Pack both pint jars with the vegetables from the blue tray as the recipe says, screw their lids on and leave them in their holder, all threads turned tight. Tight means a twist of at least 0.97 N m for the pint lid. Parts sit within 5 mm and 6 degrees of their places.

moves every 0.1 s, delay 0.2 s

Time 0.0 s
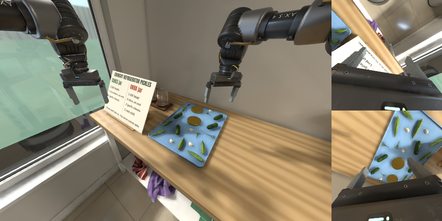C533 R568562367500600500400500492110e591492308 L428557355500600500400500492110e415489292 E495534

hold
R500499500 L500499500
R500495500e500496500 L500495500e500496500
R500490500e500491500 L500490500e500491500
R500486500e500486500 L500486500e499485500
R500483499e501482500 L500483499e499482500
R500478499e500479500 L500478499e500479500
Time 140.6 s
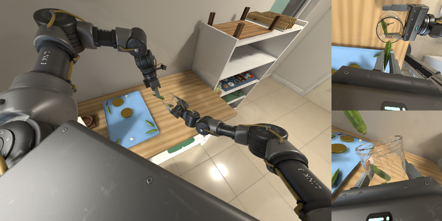C553 R514644379448527581567454558082e595594290 L495619368523597489537481409016e423534357 E526553

L522518505
L521518504
L520517504
L519516503
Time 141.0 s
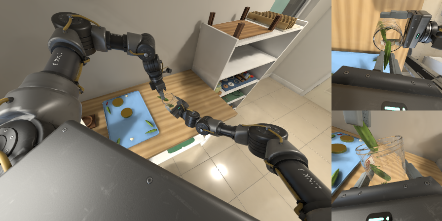C553 R513644379448527581567454558082e595594289 L503626369521597489537482409016e434538360 E526553

L517513503500500500510
L510508502500500500508
L504503501
hold
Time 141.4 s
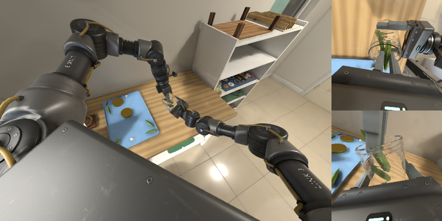C553 R514644379448527581567454558082e595594290 L511632371521597489537482409017e442542362 E526553

hold
hold
hold
hold
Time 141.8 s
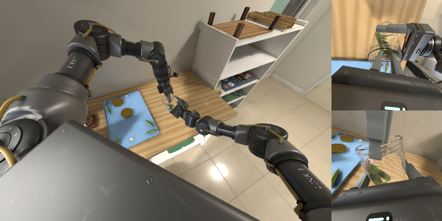C553 R514644379448527581567454558082e595594290 L511633371521597489537482409024e442542362 E526553

R501499500501500499500 L493486500
L483474500501498499500
R500499500501501499500 L467477502503490497500e456487492
R498499501 L452492502505482496500e440497487
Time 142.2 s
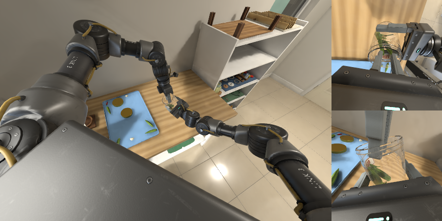C553 R514644379448527581567454558082e595594289 L510631371521597489537482409024e440541361 E526553

R494499512 L441506504506476495500
R491499524500500501500 L436515505507472494510
R489499530 L435519506508471495500
R491500525500500501500 L435519506509470496500
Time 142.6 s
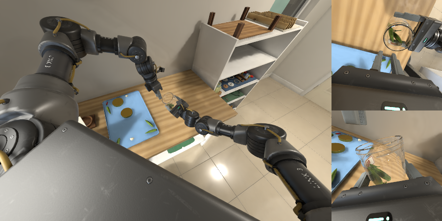C553 R513643381449527582567453557082e593594291 L493626373527596501556486418024e418539357 E526553

R498499501500501502500 L435519505510470497500
R507500477 L434519505511469498500e451515461
R511500468500500501500 L436518504511470499500e459511463
R510499472 L436517504510470500500
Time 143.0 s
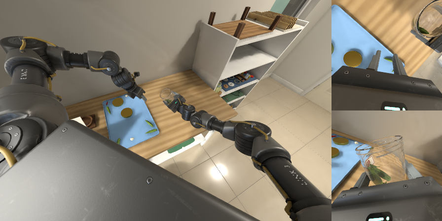C553 R510643389449526582568454557082e585595292 L466635375528593525584489447034e392548342 E526553

R505500484500500501500 L434519505510469501500
R501500495 L433520507510469502500
L434520507510469503500
L435519506510470504500
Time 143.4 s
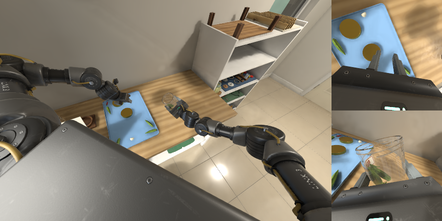C553 R513644379449526582569455557082e593596289 L438642378512587547599494486034e376553328 E526553

R501499499 L436519505509470505500
L438521505508470506500
L448526505507475505500
L461531504505481504500
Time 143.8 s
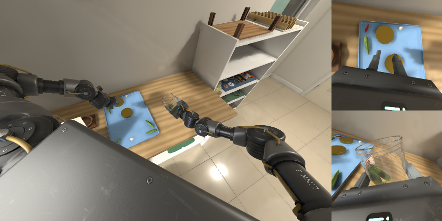C553 R513644379449526582569455557082e594596289 L412651380484580558596498529034e372556322 E526553

L478531502503489503500
L494527501
L501517499
hold
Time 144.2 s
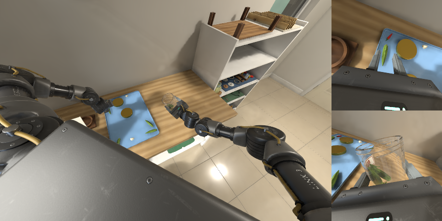C553 R513644379449526582569455557082e594596289 L394662382463574556584500555034e377560327 E526553

hold
hold
hold
hold
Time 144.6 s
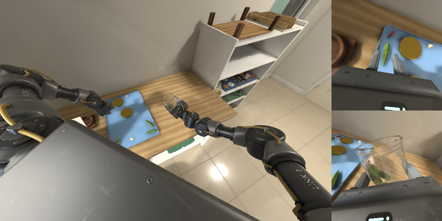C553 R513644379449525582569455557082e594596289 L394667382463574556583500555034e379563329 E526553

L499509502
L498519504499501500500e506512504
L497523504
L497519503
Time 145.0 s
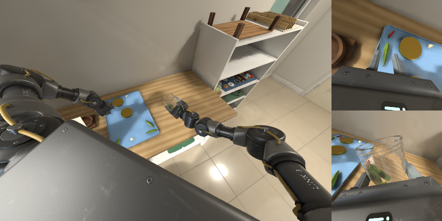C553 R513644379449526582569455557082e594596289 L394668382463574556583500555034e379563330 E526553

L499512502
L500506500500500499476
hold
hold
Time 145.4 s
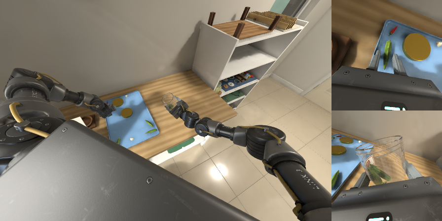C553 R513644379449526582569455557082e594596289 L393676384464575556584500554034e382568332 E526553

hold
L500500500
hold
L500497500500500500493
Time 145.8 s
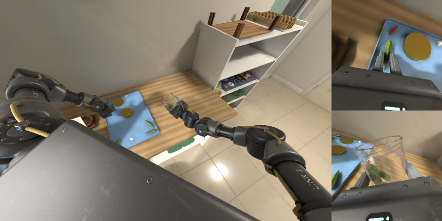C553 R513644379449526582569455557082e594596289 L393676384464575556584500555016e382568332 E526553

L501484500
L502469499500501500500
L510457498498505499500
L520452497496511498500
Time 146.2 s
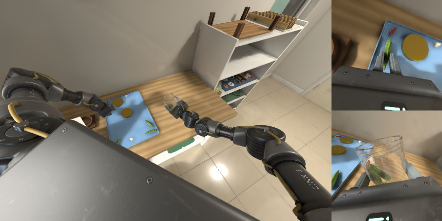C553 R513644379449526582569455557082e594596289 L393672384464575556584500554016e381567330 E526553

L536456496494521497500
L549463494491528497500
L557468493489533497500
L560470493488534498500
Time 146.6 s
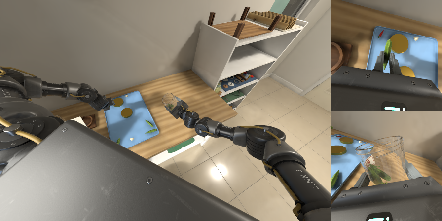C553 R513644379449525582569455557082e594596289 L404654383478579557593500536016e373558323 E526553

L561471493487535499500
L561472493487535501500
L560472493488535502500e522489529
L561472493488535504500e529487537
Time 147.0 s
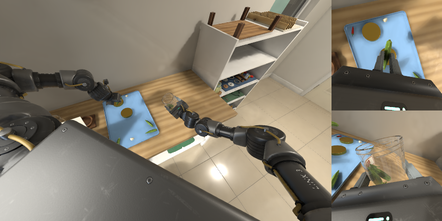C553 R513644379449525582569455557082e594596289 L428642380505588547599500488016e372554322 E526553

L561471493488535505500e538486541
L561471492489534507500e546482543
L561471492490534508500
L561471492491535509500
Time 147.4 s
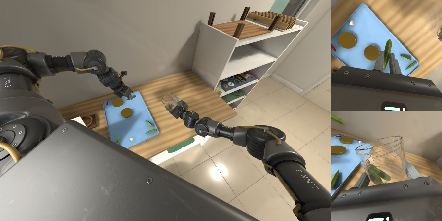C553 R513644379449526582569455557082e594596289 L455629376518596523578500438016e388548339 E526553

L561472492492535510500e568464537
L559473492494533510500e576450529
L554478494496529509500e575454520
L548485495498523508500e566470513
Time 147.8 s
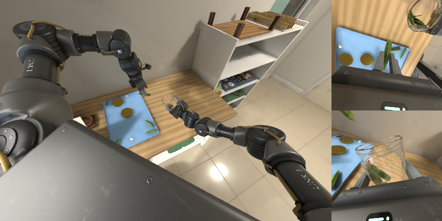C553 R513644379449526582569455557082e594596289 L476619374513599506545500411016e407539351 E526553

L536498498499514505500
L524508502
L511509502
L503504501
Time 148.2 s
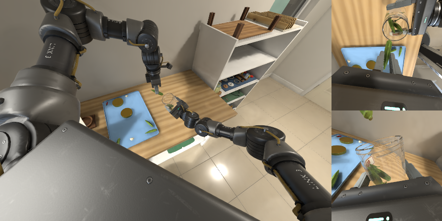C553 R513644379449525582569455557082e593596289 L494615373504600501519500402016e433526358 E526553

hold
hold
hold
hold
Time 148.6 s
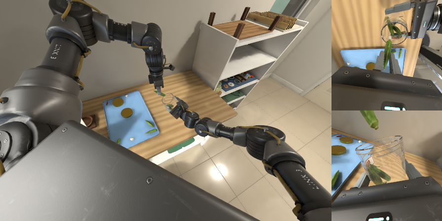C553 R513644379449526582569455557082e594596289 L496617373504600501519500402016e437528359 E526553

L508507502501499500500
L516514503
L521517503501499500500
L521516503
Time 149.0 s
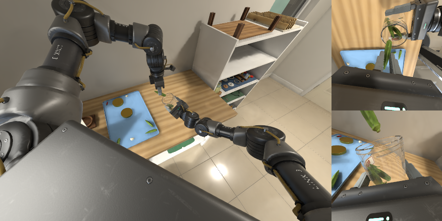C553 R513644379449526582569455557082e594596289 L499620374504600501520500402016e441530360 E526553

L519515503
L516513502500500500510
L510507501500500500508
L503502500
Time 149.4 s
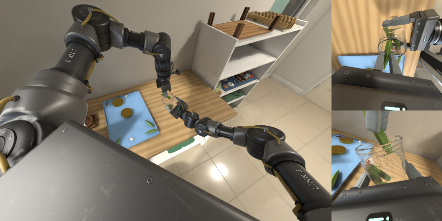C553 R513644379449525582569455557082e594596289 L506626375504600502520501402016e447533361 E526553

L500500500
hold
hold
hold
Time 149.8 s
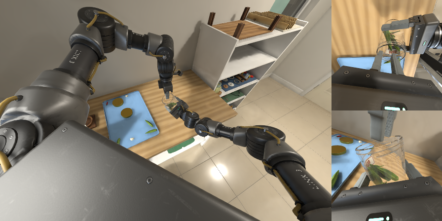C553 R513644379449526582569455557082e594596289 L508627375504600502520501402024e450534361 E526553

hold
hold
hold
L499499499
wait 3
R499499499500499500500 L496486498501500499500
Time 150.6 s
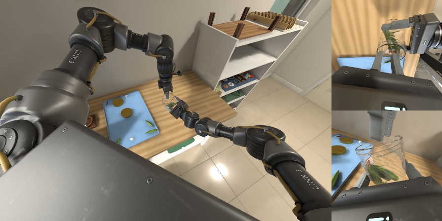C553 R513644379449526582569455557082e594596289 L508627375504600502520501402024e450534361 E526553

R499499499500499499500 L490477496502503496500
R502498500500498494500 L478488490502512489500
R504496501501497489500 L468510484501522481500
R505496502502497488500 L461530480499529475500
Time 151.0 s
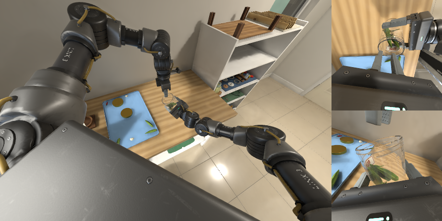C553 R513644378448526582568455558082e593596289 L505622374508600503517502401024e445532360 E526553

R503497502501497490500 L461541480497531472510e413544475
R502499501 L462546480493532472500e432542474
L464545480491532473500
R503499499501500500500 L466545480489531475500
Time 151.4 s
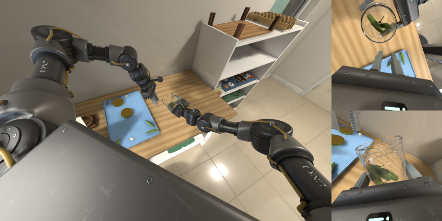C553 R515643379449533580558444559082e597590291 L491634366540591491477500403024e413543354 E526553

L468546482488529478500
L475546487490522484500
L483543492493514490500
L492535495496507495500
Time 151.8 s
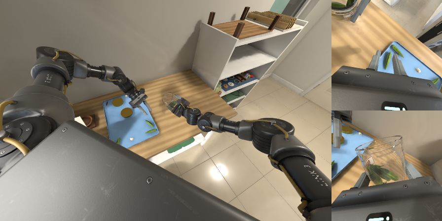C553 R515642379449532580557443559082e596589292 L476652359557570457439500421034e403558350 E526553

L498527497
L501515498
L501506499
hold
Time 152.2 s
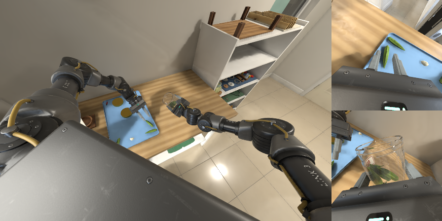C553 R515642379449532580557444559082e596589292 L473666357557564448432501427034e412569352 E526553

hold
hold
L500508498500499500500
L500517496500499501500
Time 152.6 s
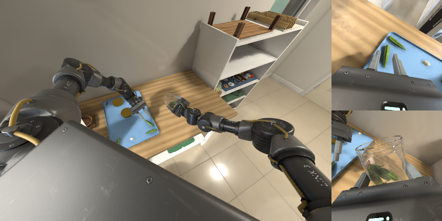C553 R515642379449532580557444559082e596589292 L474666357557564448432501426034e412570352 E526553

L501521495500499501500
L503518497
L502513497
L502506499500500500476
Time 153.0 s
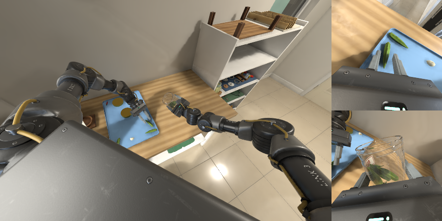C553 R515642379449532580557444559082e596589292 L474673356557564449433500426034e414574352 E526553

L500502499
hold
hold
L500497499
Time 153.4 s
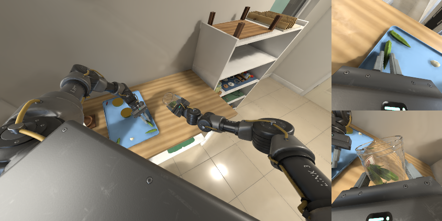C553 R515642379449532580557444559082e596589292 L474675356557564449433500426017e415577352 E526553

L501483499
L501466500500499500494
L503452501501498502500
L506444502501496505500
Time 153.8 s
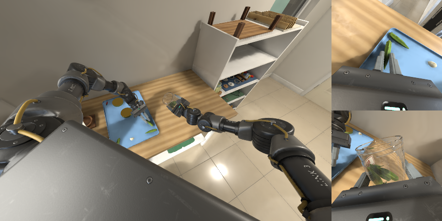C553 R515642379449532580557444559082e596589292 L474671356557565449433500425016e414575351 E526553

L513438504501493509500
L517436507501490512500
L521437510501484517500
L522440512501478521500e501459502
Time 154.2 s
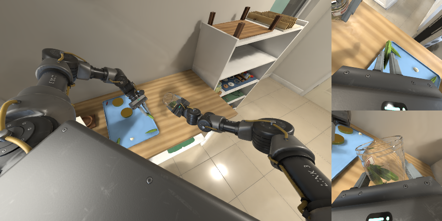C553 R515642379449532580557443559082e596589292 L479645358554572456442495419016e404556350 E526553

L520448515504469523500
L516458518507463524500
L511468520510461520500
L510476520512464515500
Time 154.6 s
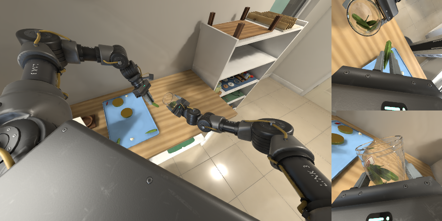C553 R515643379449532580557444559082e596589292 L486626363544587477476486404016e404544350 E526553

L515491515509475509500
L519504509504489504500
L514507504501497501500
hold
